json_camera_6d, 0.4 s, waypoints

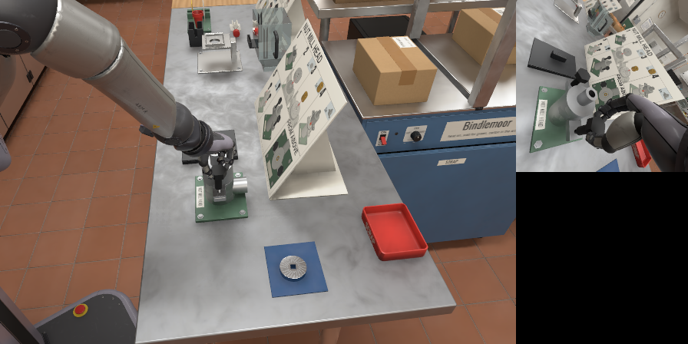R -85 -6 816, 1 73 68, 64 -52 56, 25, tips 12 21 104, 20 57 105, 5 59 105, -9 36 47. Base. Camera 1491, -1 -73 -68
{"arm": {"position": [-0.085, -0.006, 0.816], "rotation": [-0.765, -0.432, 0.477, 0.644, -0.523, 0.558], "gripper": 0.025, "thumb": [0.012, 0.021, 0.104], "index": [0.020, 0.057, 0.105], "middle": [0.005, 0.059, 0.105], "ring": [-0.009, 0.036, 0.047]}, "base": [0.000, 0.000, 0.000]}

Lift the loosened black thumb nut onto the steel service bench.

{"arm": {"position": [-0.057, -0.001, 0.802], "rotation": [-0.644, -0.510, 0.570, 0.765, -0.443, 0.468], "gripper": 0.010, "thumb": [0.014, 0.037, 0.100], "index": [0.018, 0.047, 0.103], "middle": [0.005, 0.049, 0.102], "ring": [-0.009, 0.036, 0.047]}, "base": [0.000, 0.000, 0.000]}
